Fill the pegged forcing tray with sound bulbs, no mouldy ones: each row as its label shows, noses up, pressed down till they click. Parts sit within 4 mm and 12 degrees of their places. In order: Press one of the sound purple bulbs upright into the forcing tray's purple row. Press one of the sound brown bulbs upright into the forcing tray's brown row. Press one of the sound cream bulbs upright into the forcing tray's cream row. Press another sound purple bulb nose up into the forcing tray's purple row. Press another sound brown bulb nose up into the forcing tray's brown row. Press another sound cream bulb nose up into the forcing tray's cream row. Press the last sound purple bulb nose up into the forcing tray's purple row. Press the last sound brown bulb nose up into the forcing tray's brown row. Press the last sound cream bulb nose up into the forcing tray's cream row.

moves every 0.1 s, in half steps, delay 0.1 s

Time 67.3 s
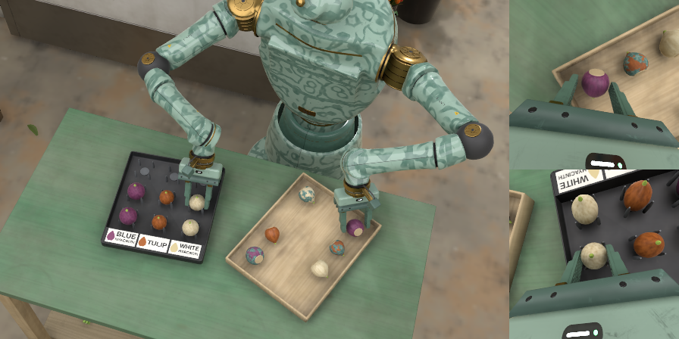C558 R472929484491584447402501519044e439890574 L581928467509592462403500477057e644853490

hold
L498500499500500500483
hold
hold
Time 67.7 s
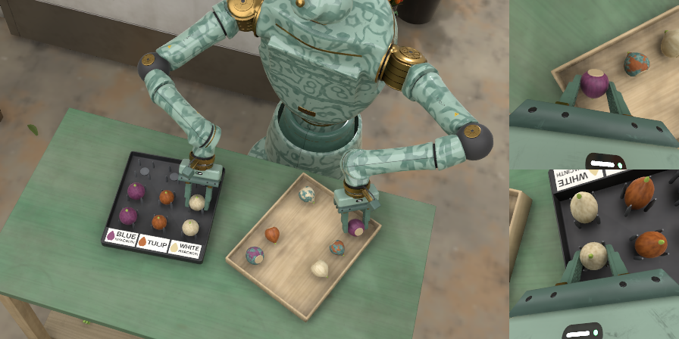C558 R472930484490584447402501519043e439891574 L581928467509592462403500477047e644853490

L497500497
hold
R499524502 L497494497
R499512502 L498486499
R499502502 L497474500
R500494500504500498511 L494462501
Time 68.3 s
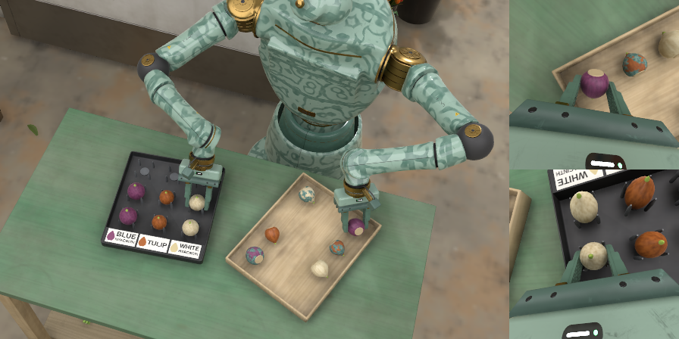C558 R472930484491585448402501519043e439890574 L581926467509592462403500477047e644853490

R500488500 L492458501
R500486500 L490460502
R499484502 L490468502
R499478502 L490476502
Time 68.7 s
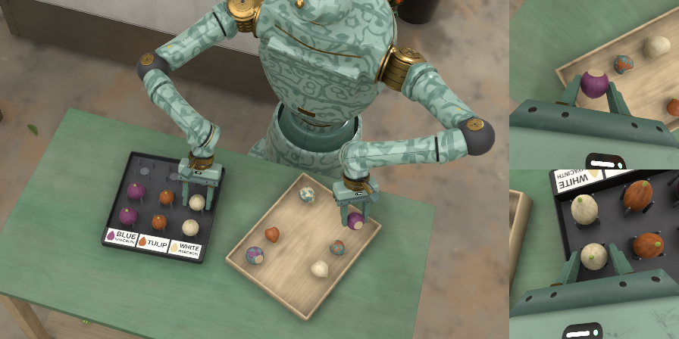C558 R472928484491586449402501519054e439888573 L579917467509592462403500477047e644848491

R502480501 L495488503
R502490501 L499496502
hold
hold
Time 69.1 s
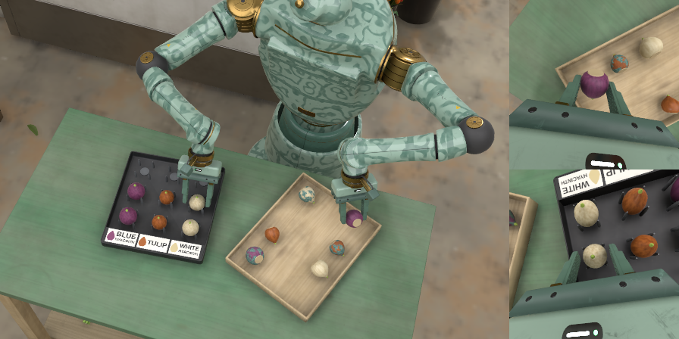C558 R472925484491586450402501519054e439887573 L578916468509592462403500477047e643847491

R500498503 L499496502
R503482505 L489486504504498501500
R507466511498502496500 L477476507510494503500
R516454515498512480500 L450470514521486506500
R523450519497520466509 L421470521531480510500
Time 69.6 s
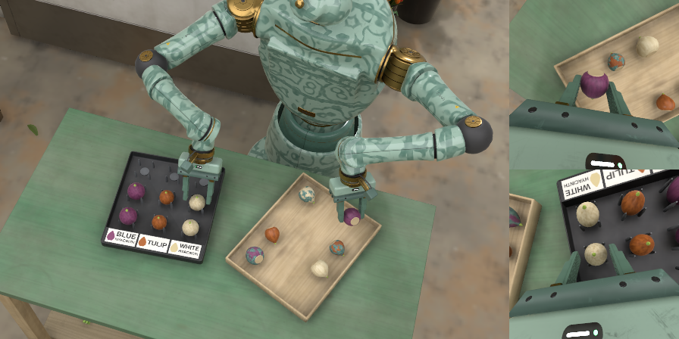C558 R473921485492586449402503520054e438885573 L576913468508594466403500475047e641846491

R527450517496526458500 L403474527538478513500
R532450518494528454500 L396478529543476514500e418506480
R539450519494526454500 L395482528543474514500e416512483
R542454518493526455500 L392484528543474514500
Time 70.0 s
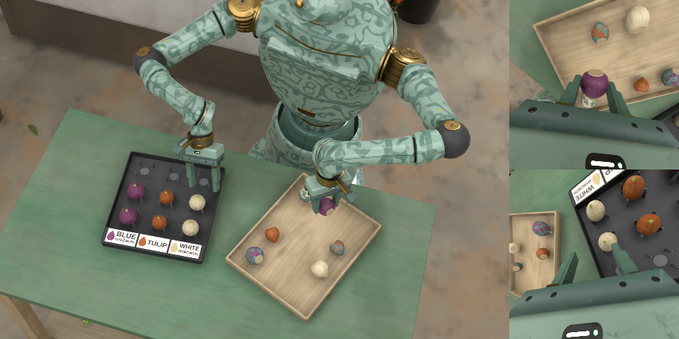C558 R480909489511583445415536538063e436888577 L553906474502600499410502457047e620846485

R544456515493528455500 L392486528543474514500
R545458514494528454500 L394486529541474516500
R548460514494526454500 L394488529541472516500
R552462512494526454500 L394490529541474516500
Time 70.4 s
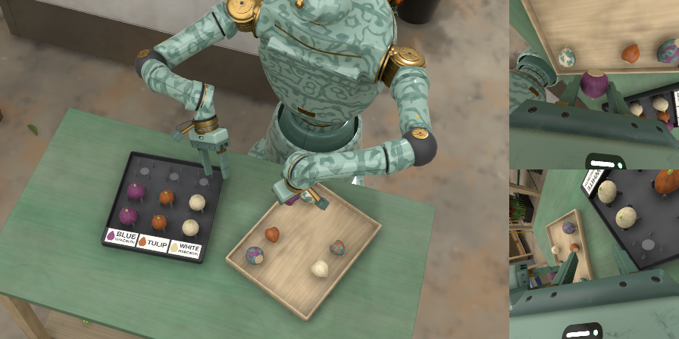C558 R489899493526573437443564551063e438894579 L529903481489595530419509442047e602854484

R550470505494524459500 L402490526538476513500
R547480499495520465500 L415492521534478512500
R536492493497516472500 L436494515524484509500
R524500489498510480500 L458496510513490506500
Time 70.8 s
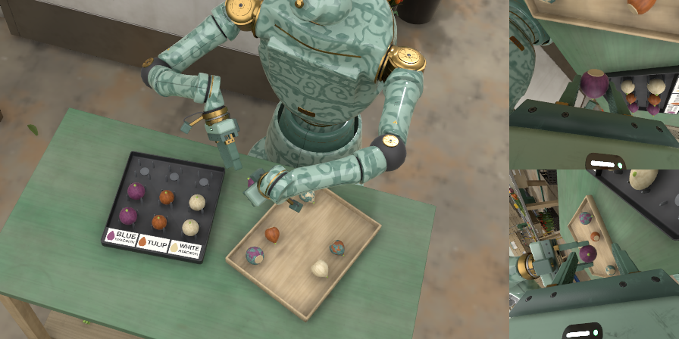C558 R500893494535562430474579556063e443902577 L508901486474581552428520433047e588861486

R511502493498506490500 L479498506507494503500
hold
R502500501
hold
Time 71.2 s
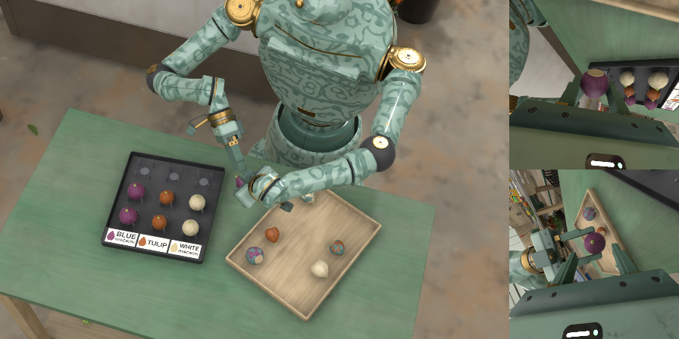C558 R502894492536559427481581556063e444904576 L504900487471578555430522432047e586862487

hold
R504504495
R504510488
R509518479499500502500
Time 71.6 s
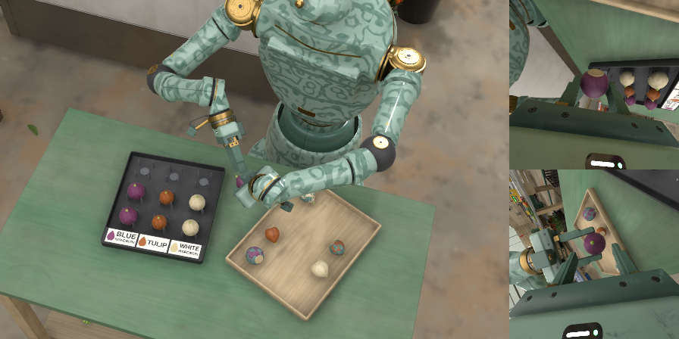C558 R502895491536559428481581556063e444905576 L504900487471578555430522432047e586862486

R511522473
R511522473500502503500
R512518476
R508512484
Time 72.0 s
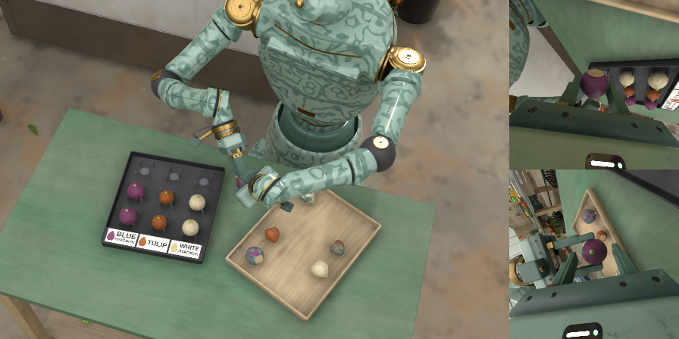C558 R505900485535559427480580556063e448907572 L504900486471578555430522432047e586862486

R505508491498500499460
R503504497500502500460
R503500500500502500460
R502498501500500500490
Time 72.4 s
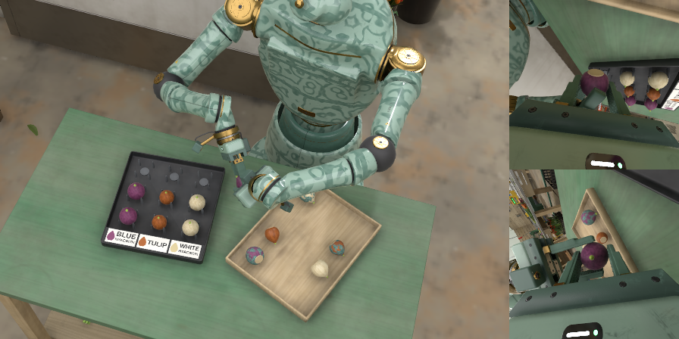C558 R505901483534559427481580556047e449908572 L504900486471578555430522432047e586862486

R502498501500500500490 L499500502500500500530
R500498500500500500490
hold
hold
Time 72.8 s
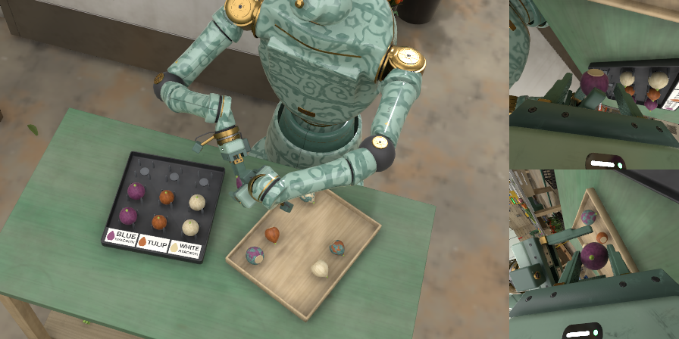C558 R505901483535559427481580556046e449908572 L504901486471578555430522432077e586862487

R497498503 L503496500
R483492512499500502500 L508488491494502498500
R464488519501496506500 L514480480488506496500
R436490531504486521500 L520480472475514493500
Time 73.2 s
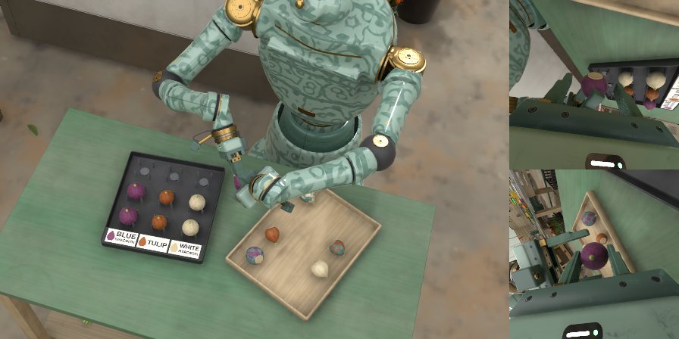C558 R502900484534559427480580556046e448907573 L505899485472580553429520432077e586861487

R413496540505478535500 L527488467463520488472
R399500544507474542500 L531496466456524485500
R395504543510472544500 L533504462453524482500
R395508543511470547500 L533512462451524484500
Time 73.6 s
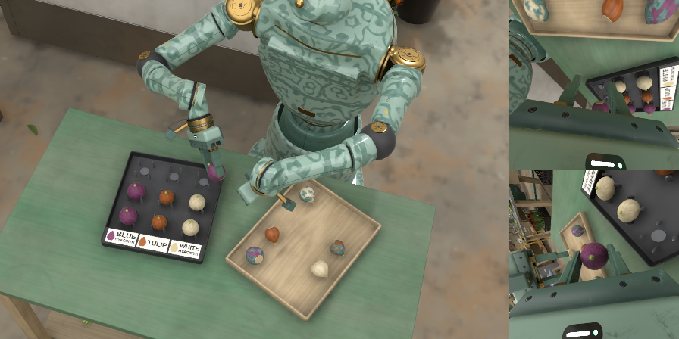C558 R483900493528571435450568553046e437898582 L511897477487594531421509440049e584852489

R395512543511470547500 L533518465453526485500
R395516543508470548500 L531522468453526485500
R396520542508470548500 L528526471451526484500
R398526540509470546500 L526530475453526482500
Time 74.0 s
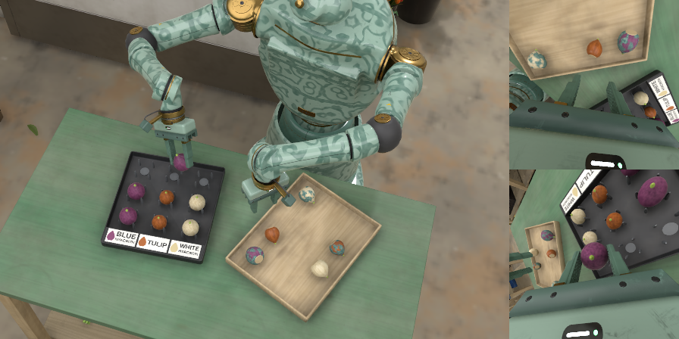C558 R457904503512584446416537539046e428884597 L519903469504600491410500457049e587844490

R399532539509472546500 L525532476454524483500
R410538535507474545500 L520532482457522486500
R425542529507476539500 L514530489462520487500
R451542519504484524500 L509530492474516491500
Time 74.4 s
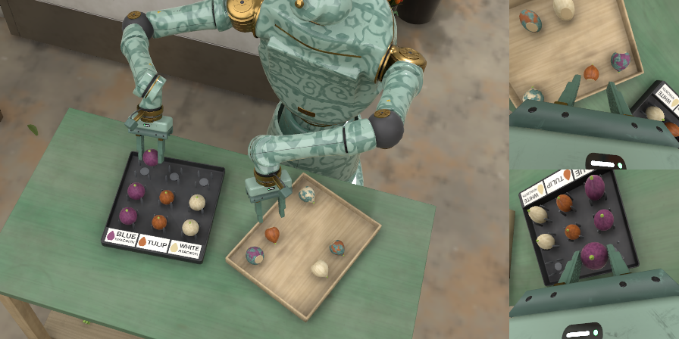C558 R437913511494588452402505522046e427881606 L523910465511590458404499473049e586842491

R476536511502494510500 L504526495484510495500
R493520505 L503516500
R499504502
R502498501
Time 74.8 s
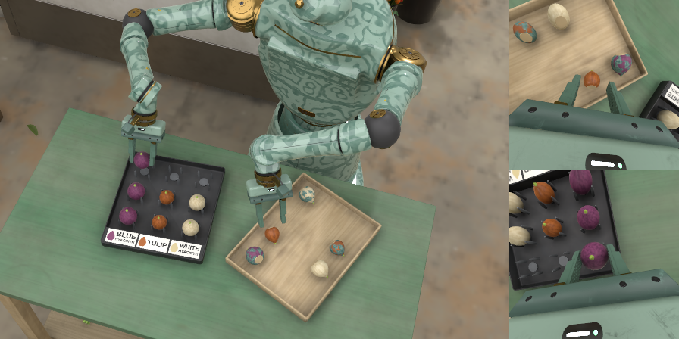C558 R433918512491588453402500519046e427882608 L524914464511587452403500477049e585843491

hold
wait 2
R500512500497500500500 L502506501
R500526497496500499500 L503514500
R501532498497500497500 L503522497
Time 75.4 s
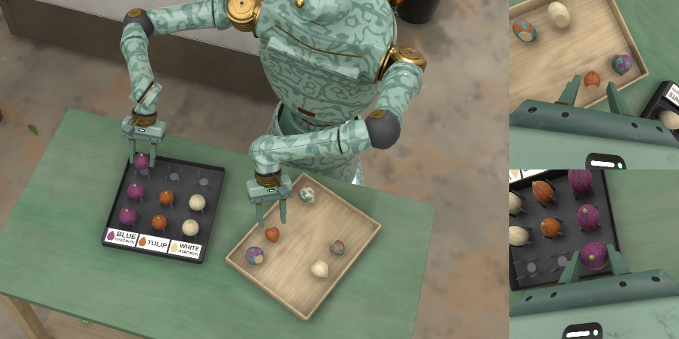C558 R433920512491587452402500519046e427882609 L524915464511587452403500477049e585843491

R502532501 L501530496
R500528503 L504538495
R500526500 L505540494
R502524501 L503534493
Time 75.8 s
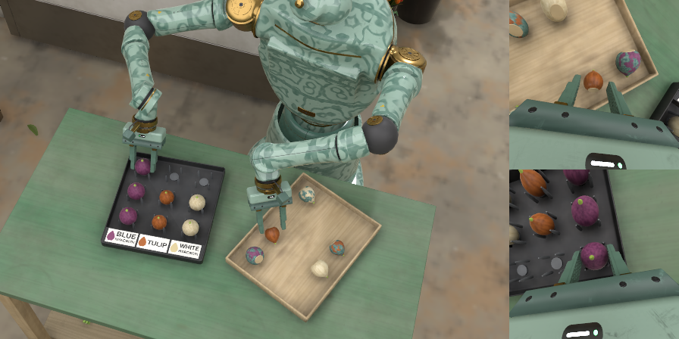C558 R433927512492587451402502519046e427885610 L524923462512587452403500477049e585847490

R502528501 L502526494
R500536500 L499520494
R500542500 L498512496
R499542502 L497506497
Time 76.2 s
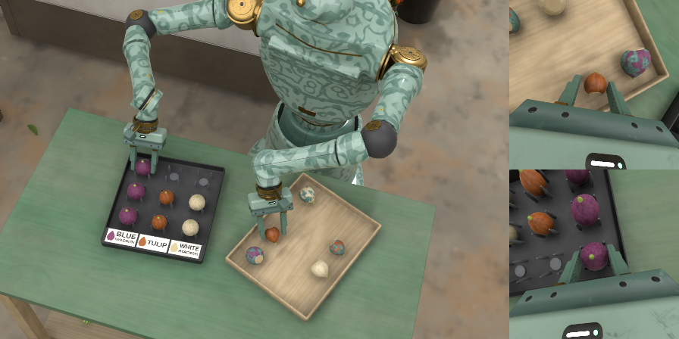C558 R433929511492586449402501518048e427886611 L525928461511587451403500477049e584852489

hold
R499532502 L498500499500500500483
hold
hold
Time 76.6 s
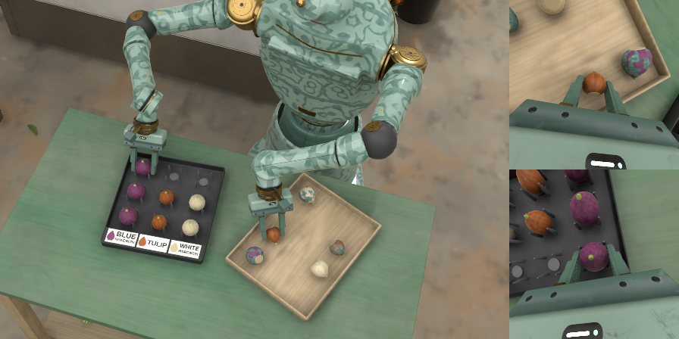C558 R433929511492586449402501519047e428887611 L525929461511587451403500477039e584852489

hold
R499528502
R499518502 L497492497500500500504
R500506503 L496482499
R500496500 L496468502
R500488500503500500511 L495458503
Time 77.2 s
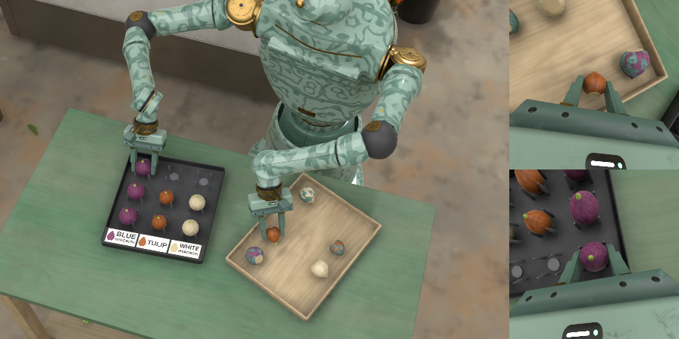C558 R433929511492587451402502519046e427887610 L524926461511587452403500477039e585850489

R500484500 L495458506
R502486501 L492462509
R502484501 L492472506
R502478501 L493482505
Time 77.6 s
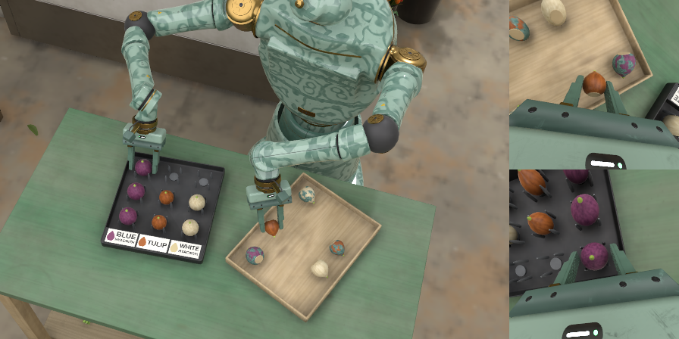C558 R433927511492587451402501519057e427886610 L523918462511587452403500477039e585846490

R502484501 L497492503
hold
hold
hold
L502498501
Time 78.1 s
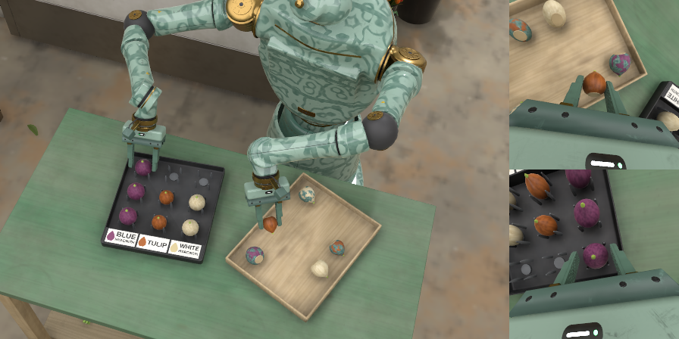C558 R433924511492587451402501519057e427885610 L522916463511587452403500477039e584845491

R503488503 L497490503499504502500
R505472504 L492478506496510505500
R512456502505498491500 L483466515494520511500
R523440498509496476500 L473458524492532516500
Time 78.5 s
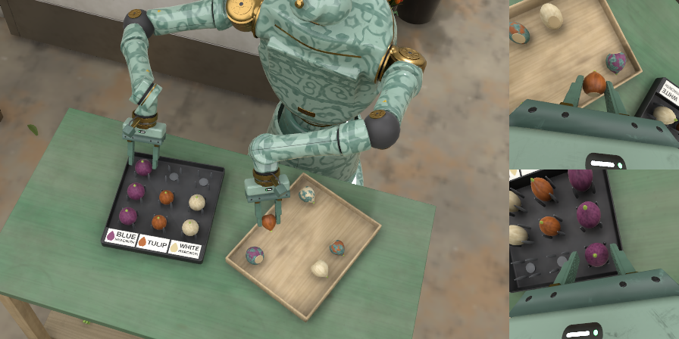C558 R434919512495588452402504518057e427883609 L520912464503586449401495485039e587842491

R533434491515494463497 L463456529489540520500
R538436485518490455500 L458456536488544524500
R542438480518488453500 L453460539488546524500
R546440478518490453500 L453460539488548524500e529498493
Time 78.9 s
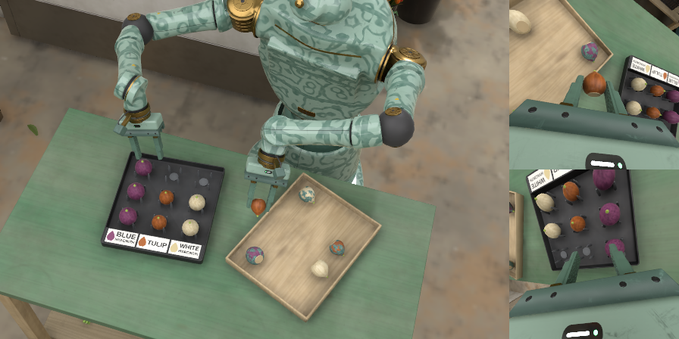C558 R442905509526590464407533514054e427878597 L511902472472579445404479519039e594839490

R547442477518490453500 L452460541487548526500e530502491
R547442477518490453500 L452462543487548526500
R549444475518490453500 L452466543488546524500
R551446475518490453500 L450462542488546524500
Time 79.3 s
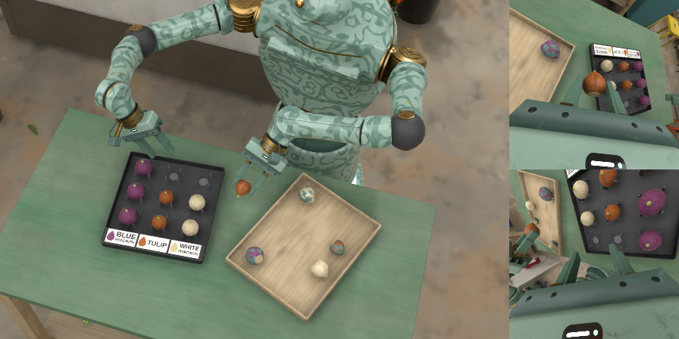C558 R453892503560578480423563514054e432874582 L500894481440565453422467554039e600841488

R554450475518490453500 L451464545487548526500
R556452473518490453500 L451466545487548526500e512530489
R554456475518492455500 L453466542487546523500
R552464478516492459500 L457470537488540521500
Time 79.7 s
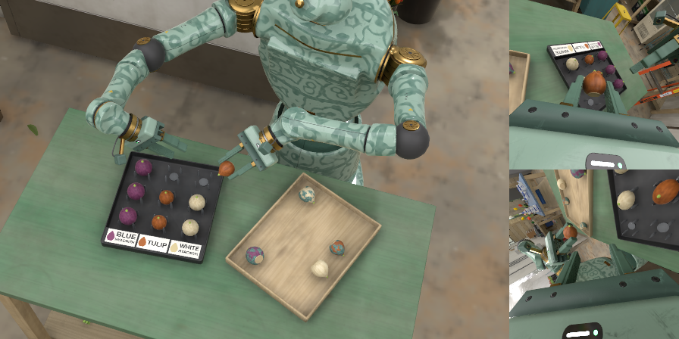C558 R465881498585553495449584519054e440870567 L489886490417549473453463580039e603847485

R545476483512494466500 L465476531490532518500
R536490491508496478500 L474482523494524513500
R523496498504498488500 L485488516498514509500
R510498500502498494500
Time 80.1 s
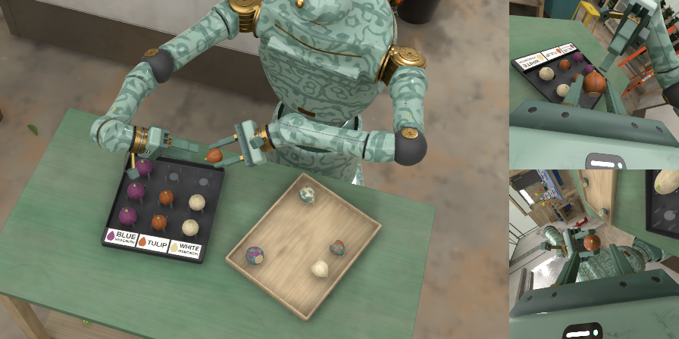C558 R473878495593537502464590524054e444872562 L483882495409539487472464589039e602851484

hold
L501498498500500500500
L500498500
hold
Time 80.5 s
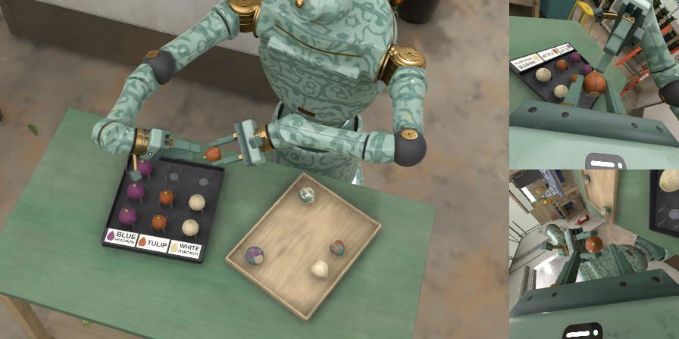C558 R473878495594535503465591524054e445872561 L483882495408538488473464589039e602852484

R506502502
R513506503501502498500
R525510505501504496500
R536512506501506493500
